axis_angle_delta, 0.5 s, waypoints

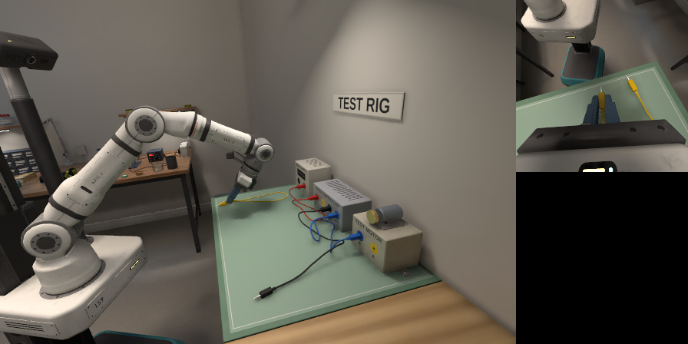R 482 308 62, -60 -12 -79, -18 98 -1, 11. Camera 760 -465 442, -19 92 -33, 98 17 -9

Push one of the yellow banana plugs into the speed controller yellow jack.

position: 5.6 -0.9 2.7; rotation: 0.00 0.00 -1.00 43.2; gripper: 0.0
